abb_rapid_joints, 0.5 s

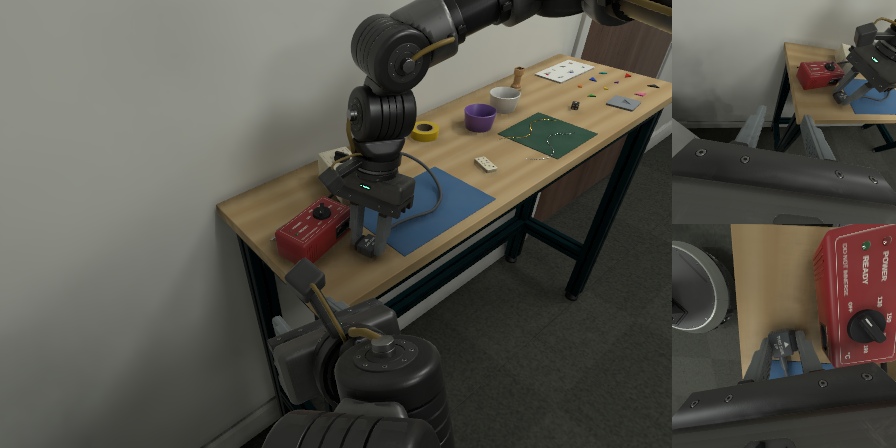R joints 106 74 -126 103 -62 5 -124, 428 -515 20, 7 13 -99, 87 -49 0, 33. L joints 71 -11 -94 88 -24 -45 -86, 481 -293 99, 46 -73 -51, -84 -53 0, 50. Torso joints 685. Camera 392 20 496, 12 -76 -63, -99 -12 -4
T_ROB_R: MoveAbsJ [105.7,74.4,-125.8,102.7,-61.6,4.5,-123.7], vmax, fine, tool0;
T_ROB_R: g_MoveTo 33.1;
T_ROB_L: MoveAbsJ [71.3,-10.7,-94.1,88.1,-23.9,-44.8,-86.3], vmax, fine, tool0;
T_ROB_L: g_MoveTo 49.6;
Set_torso [685.2];

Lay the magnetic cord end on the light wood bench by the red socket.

T_ROB_R: MoveAbsJ [104.8,74.1,-125.9,102.3,-60.7,4.4,-123.8], vmax, fine, tool0;
T_ROB_R: g_MoveTo 47.1;
